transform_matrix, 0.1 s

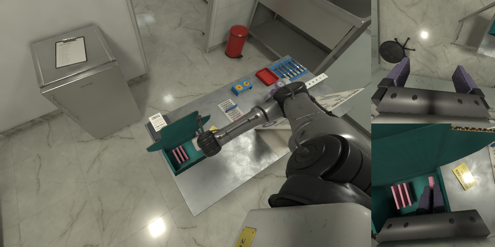R 334 -354 130, 40 -35 -85, -48 -87 13, 7. L 321 452 507, 23 -14 -96, -31 -95 6, 94. Base. Head -54 62. Camera 198 -52 875, 28 -38 -88, -81 -59 0
right matrix: 0.779 -0.479 0.405 0.334 -0.352 -0.868 -0.349 -0.354 0.519 0.129 -0.845 0.130; gripper: 0.007
left matrix: 0.921 -0.311 0.235 0.321 -0.285 -0.949 -0.138 0.452 0.265 0.060 -0.962 0.507; gripper: 0.094
base: 0.000 0.000 0.000
head: -0.940 1.074

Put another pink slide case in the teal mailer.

right matrix: 0.807 -0.401 0.434 0.343 -0.283 -0.907 -0.313 -0.333 0.519 0.129 -0.845 0.127; gripper: 0.000
left matrix: 0.921 -0.311 0.235 0.321 -0.285 -0.948 -0.139 0.452 0.266 0.061 -0.962 0.507
head: -0.938 1.074
